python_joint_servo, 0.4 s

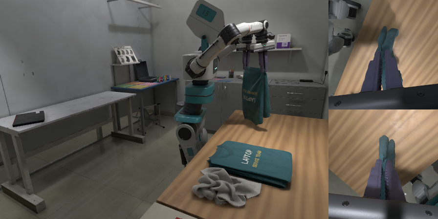R joints 132 28 -103 92 -58 90 127, 450 -96 401, 14 7 -99, -89 -42 -16, 8. L joints 123 31 -83 106 124 -104 16, 346 102 400, 3 0 -100, 91 42 2, 8. Torso joints 397. Base. Camera 348 -1533 554, -35 89 -28, 93 35 -4
right.servo_j([2.309, 0.488, -1.793, 1.613, -1.017, 1.564, 2.219])
right.gripper.move(0.008)
left.servo_j([2.153, 0.546, -1.445, 1.855, 2.159, -1.808, 0.277])
left.gripper.move(0.008)
torso.move(0.397)
base.move(0.000, 0.000, 0.000)

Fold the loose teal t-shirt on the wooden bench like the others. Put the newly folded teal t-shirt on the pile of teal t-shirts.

right.servo_j([2.419, 0.530, -1.795, 1.755, -0.943, 1.587, 2.512])
right.gripper.move(0.007)
left.servo_j([2.223, 0.572, -1.460, 1.890, 2.172, -1.802, 0.084])
left.gripper.move(0.004)
torso.move(0.398)
